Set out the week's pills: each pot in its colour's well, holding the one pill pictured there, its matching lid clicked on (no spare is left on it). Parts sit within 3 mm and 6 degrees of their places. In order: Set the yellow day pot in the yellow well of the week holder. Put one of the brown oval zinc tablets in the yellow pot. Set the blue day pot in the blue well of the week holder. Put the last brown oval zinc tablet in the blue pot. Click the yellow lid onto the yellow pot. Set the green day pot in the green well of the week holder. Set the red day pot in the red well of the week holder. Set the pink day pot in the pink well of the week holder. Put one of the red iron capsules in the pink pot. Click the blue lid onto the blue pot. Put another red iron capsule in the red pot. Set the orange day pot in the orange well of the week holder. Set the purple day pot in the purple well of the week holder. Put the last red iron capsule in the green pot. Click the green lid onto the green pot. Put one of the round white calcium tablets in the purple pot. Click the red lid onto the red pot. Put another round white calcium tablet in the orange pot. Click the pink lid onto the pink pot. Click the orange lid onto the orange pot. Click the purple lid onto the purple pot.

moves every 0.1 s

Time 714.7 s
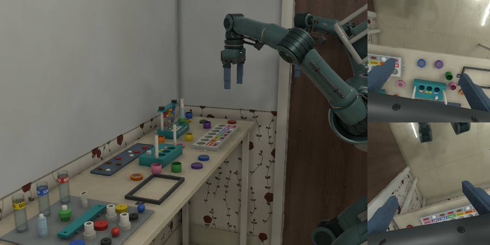C515 R622563677501600500453500412110e682524717 L545563617500600500453500412110e581523552

R500500500500500500460
R497497499500500500460
R492493496500500500460
R486497493500500500460
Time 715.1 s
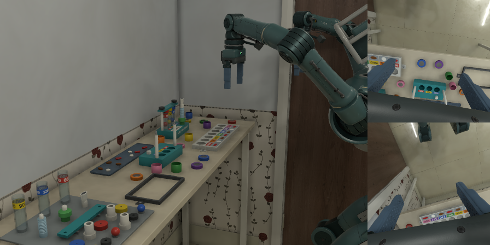C515 R620561676501600500453500412087e681523716 L545563617500600500453500412110e581523552

R480506492
R479519492
R481531492e483502498
R487533494e487504500
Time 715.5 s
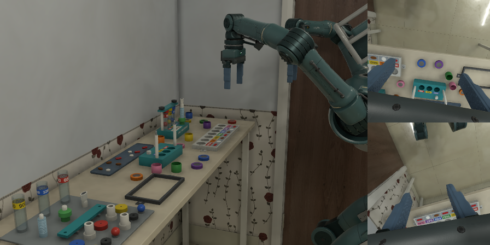C515 R611571673501600500453501412060e673523714 L545563617500600500453500412110e581523552

R493524497e492504501
R497513499
R499505500
hold
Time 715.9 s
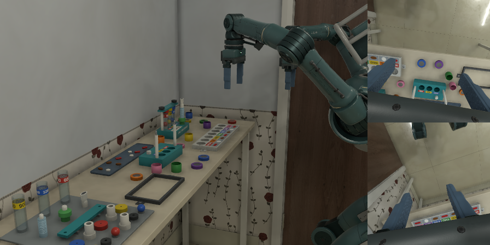C515 R610576672501600500453500412060e671524715 L545563617500600500453500412110e581523552

hold
R500499500
R500495500e500495500 L500496500e500495500
R500489500e500488500 L500489500e500488500
R500481500e500481500 L500481500e500481500
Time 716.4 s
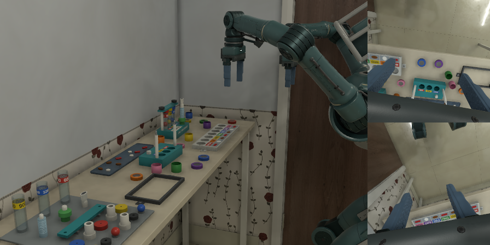C515 R610572672501600500453500412060e671522715 L545560617500600500453500412110e581521552

R500476500e500478499 L500475500e500478501
R500472500e500477499 L500472500e501477502
R500475500e500478499 L500475500e500478501
R500478500e500478500 L500478500e500479500
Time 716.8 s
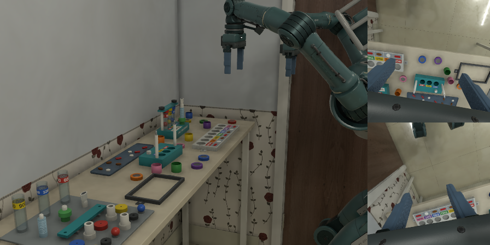C515 R610561672501600500453500412060e671512714 L545549617500600500453500412110e581512553

R500481500e500479500 L500481500e500479499
R500479500e500479500 L500479500e500479500
R500480500e500479500 L500479500e500479500
R500479499e500479500 L500479500e500479500
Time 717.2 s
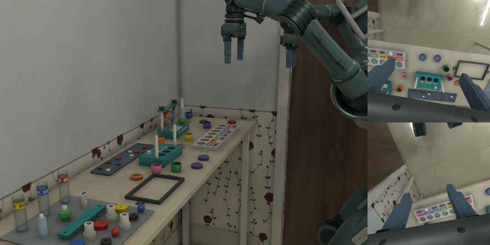C515 R610553672501600500453500412060e671503714 L545540617500600500453500412110e581503553

R500480500e500479500 L500481500e500479500
R500481500e500479501 L500481500e500479499
R500485500e500480502 L500485500e499480498
R500492500e500487501 L500492500e499487498
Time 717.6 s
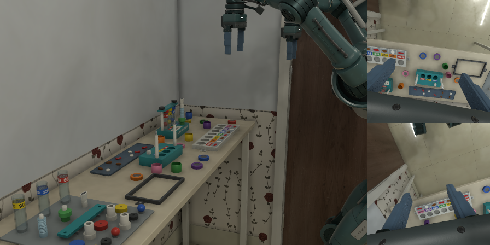C515 R610546672501600500453500412060e671495714 L545533617500600500453500412110e581494552

hold
hold
hold
hold
hold
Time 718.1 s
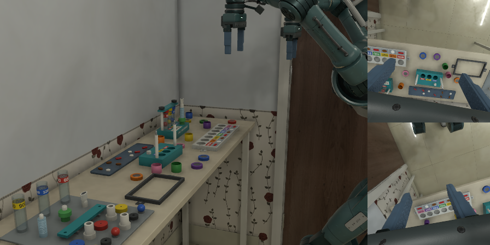C515 R610546672501600500453500412060e671494715 L545533617500600500453500412110e581493552

L500499500 B504501499
B513503497
B525505495
B537508493
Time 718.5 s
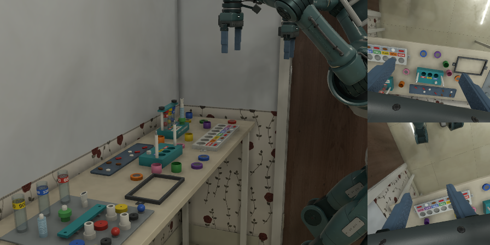C515 R606545674500600500453500412060e667494716 L541533619500600500452500412110e576493554

B547510491
B556512489
B562513488
B565514487
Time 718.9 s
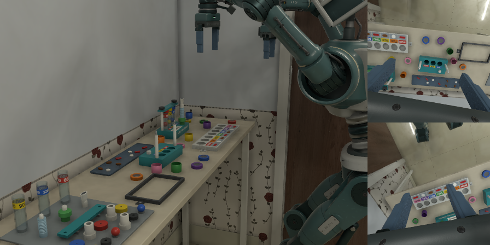C515 R586545682500600500450500413060e649494722 L519533629500600500450500414110e553493563

B566514487
B565514487
B562513488
B556512489
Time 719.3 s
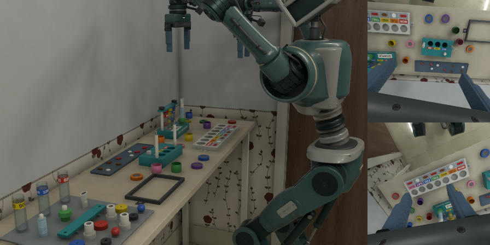C515 R562546693501600500447500415060e626494731 L493533643500600500447500416110e524493576

B548510490
B538508492
B527506495
B515504497
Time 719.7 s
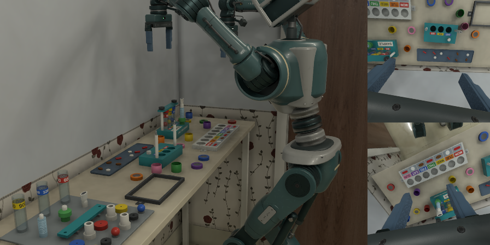C515 R547546701501600500445500417060e612494737 L477533652500600500445500417110e507493584

R502499499
hold
hold
hold
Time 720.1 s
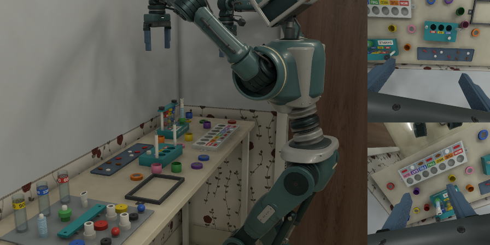C515 R547545701501600500445500417060e612494737 L477533652500600500444500417110e506493584

hold
hold
hold
R493496499
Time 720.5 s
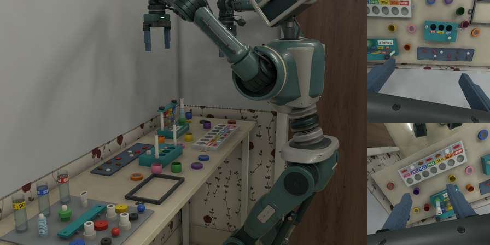C515 R547545701501600500445500417060e611494737 L477533652500600500444500417110e506493584

R484493498500501500500
R470492496500504500500
R460496494500507500500
R457511494500512500500e464498482
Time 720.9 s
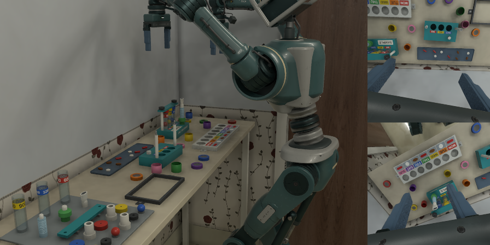C515 R536543700501600500440500420060e602492732 L477533652500600500444500417110e506493585

R460528495500517500500e467502484
R466543496500521501500
R472552497500523501500
R477557498500524501500
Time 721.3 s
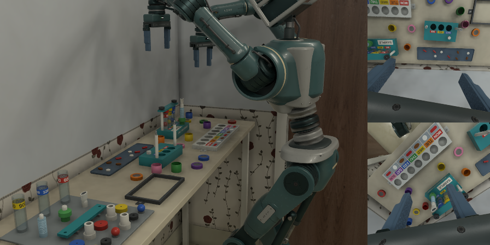C515 R521558698501600500420501440060e588495728 L476533652500600500444500417110e506493585

R480559498500524500500e474513493
R483559498500524500500
R485559498501524501500
R486560499500524501500
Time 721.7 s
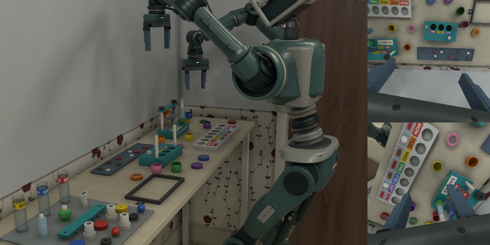C515 R513583697501600500404501471060e577502725 L477533652500600500444500417110e506493584

R488560498500524501500e474530499
R489560499500523501500e476538504
R490560498500521500500e478544506
R491556499500516500500e481543505
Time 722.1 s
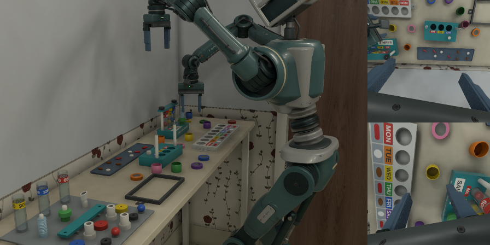C515 R509608697501600500400501503060e566517725 L476533652500600500444500417110e506493585

R493549499500510501500e485539504
R496535499500505501500e491531504
R497522499
R498510500
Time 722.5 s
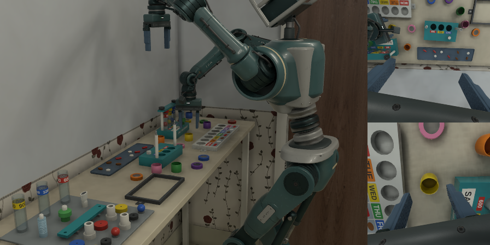C515 R507624696501600500401501513060e562530727 L476533652500600500444500417110e506493585

hold
hold
hold
hold
R500508500500500500492
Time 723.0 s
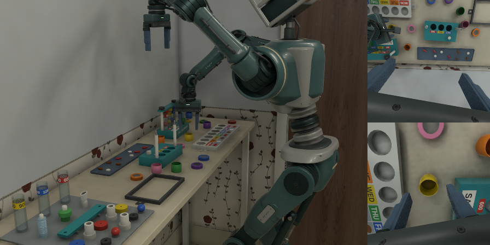C515 R506625696501600500401501513060e562531727 L476533652500600500444500417110e506493585

R500516500
R501520500
R500517500
R500512500
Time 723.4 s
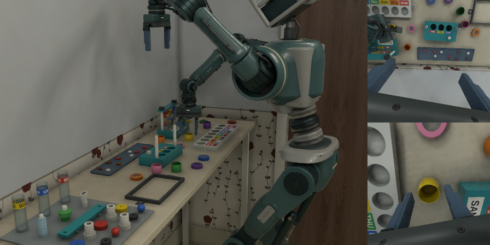C515 R507632696501600500401501513052e560535726 L476533652500600500444500417110e506493585

R500507500e500510503
R500503500e501506503
hold
hold
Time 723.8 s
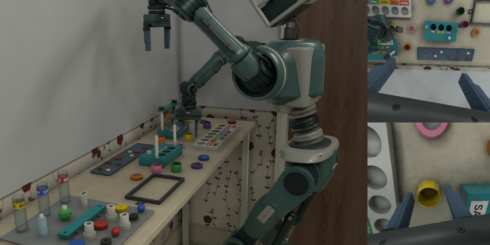C515 R506634696501600500401501513052e560538727 L477533652500600500444500417110e506493585

R500500500500500500482
hold
R500501500
hold
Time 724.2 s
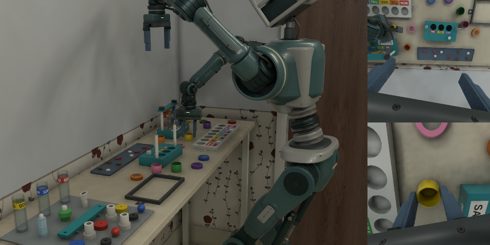C515 R506634696501600500401501513037e560538727 L477533652500600500444500417110e506493585

hold
hold
R500501500500500500496
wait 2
R500494500 L495508498500500500460
R501486500 L490519495500499500460
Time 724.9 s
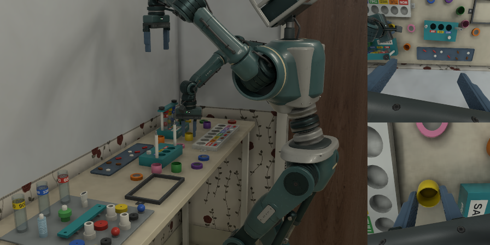C515 R507632696501600500401501513037e560537727 L475535652500600500444500417100e505493584

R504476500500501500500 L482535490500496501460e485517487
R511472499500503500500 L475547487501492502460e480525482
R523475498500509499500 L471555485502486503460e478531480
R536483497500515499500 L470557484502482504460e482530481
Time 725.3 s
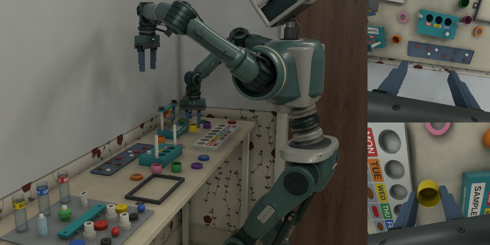C515 R513622695501600500402501522037e565529730 L465555647497600502457500410064e498503578

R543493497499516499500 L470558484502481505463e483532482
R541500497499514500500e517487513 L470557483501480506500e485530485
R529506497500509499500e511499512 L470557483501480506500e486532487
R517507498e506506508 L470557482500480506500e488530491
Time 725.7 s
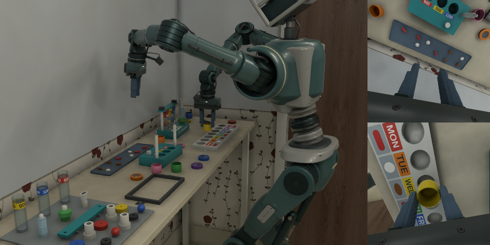C515 R528622694501600500407501538037e571523735 L453579640488599502485500401032e491516572

R507505499 L470557481500480506500e489533493
R502501500500500500500 L471557480500480506500
L472557480500480506500e491531498
L473556480499481506500e492530501
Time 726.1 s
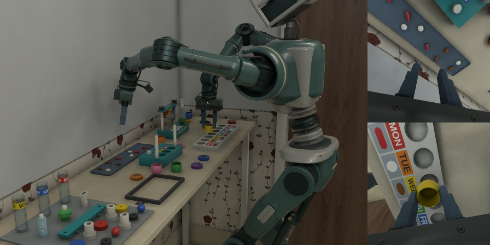C515 R529623694501600500407501538037e572524736 L441603632481598497514499401032e487529570

L473556479499482506500e493528504
L475553481499485505500e494525508
L480544484499490503500e495520510
L484533488499495502500
